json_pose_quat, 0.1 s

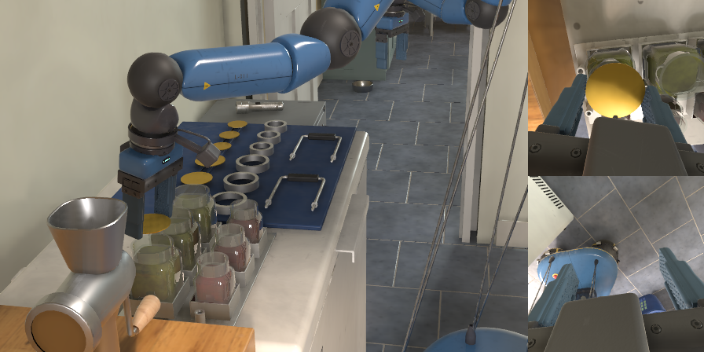R 506 -351 86, 0 0 -100, 0 -100 0, 94. L 266 791 149, 18 2 -98, 16 -99 1, 65. Base. Camera -558 1522 677, 58 -71 -40, -79 -62 -5
{"right": {"position": [0.506, -0.351, 0.086], "rotation": [0.000, -1.000, 0.000, 0.000], "gripper": 0.094}, "left": {"position": [0.266, 0.791, 0.149], "rotation": [0.004, -0.993, -0.080, -0.090], "gripper": 0.065}, "base": [0.000, 0.000, 0.000]}

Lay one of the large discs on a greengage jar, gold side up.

{"right": {"position": [0.506, -0.352, 0.085]}, "left": {"position": [0.262, 0.795, 0.149], "rotation": [0.005, -0.993, -0.086, -0.086], "gripper": 0.060}}
